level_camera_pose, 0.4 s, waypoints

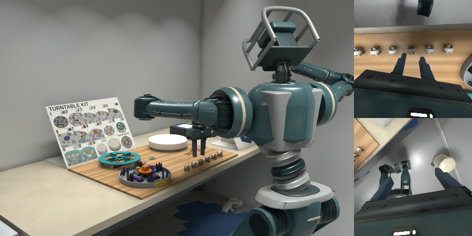R 512 268 1638, 0 100 -1, 89 0 46, 110. L 102 470 1489, 0 100 0, -82 0 -57, 35. Base. Camera 531, 0 20 98, 100 -1 0
R628567660500600499589500546110 L525617622500600500418500443035 B500500500

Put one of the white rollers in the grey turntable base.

B498500616
